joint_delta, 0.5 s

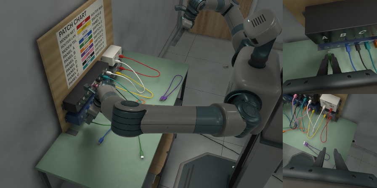R joints 100 74 -71 135 -83 93 -133, 471 -347 259, 36 10 -93, 25 -97 -1, 34. L joints 108 35 -125 98 -104 53 -110, 736 229 72, 43 0 -91, 0 -100 0, 14. Torso joints 633. Base. Camera 211 977 1054, 24 -70 -67, -94 -34 2

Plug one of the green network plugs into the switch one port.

L493492505471515497476486
